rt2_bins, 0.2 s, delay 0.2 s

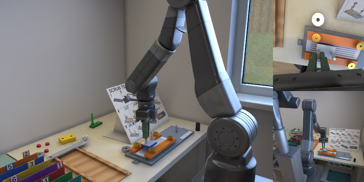R 420 -70 94, -1 0 -100, 27 -96 0, 9. Base. Camera -115 690 508, 59 -77 -24, -80 -61 -1

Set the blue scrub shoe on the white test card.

0 128 128 125 128 126 126 255 128 128 128
